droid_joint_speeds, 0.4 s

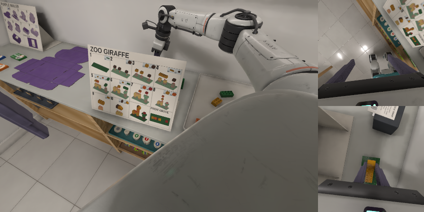R joints 90 44 -95 49 -79 75 -34, 636 -395 95, 19 15 -97, 62 -79 0, 30. L joints 120 39 -87 114 121 -100 78, 346 138 295, 0 0 -100, 0 -100 0, 128. Torso joints 337. Base. Head -37 52. Camera 130 -46 499, 49 -37 -78, -60 -80 0

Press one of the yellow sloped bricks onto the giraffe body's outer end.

[-0.04, 0.00, 0.00, -0.01, 0.00, -0.04, -0.02, 0.84, 0.00, 0.00, 0.00, -0.01, 0.00, 0.00, 0.00, 0.00, 0.000, 0.000, 0.000, 0.000, 0.00, 0.00]
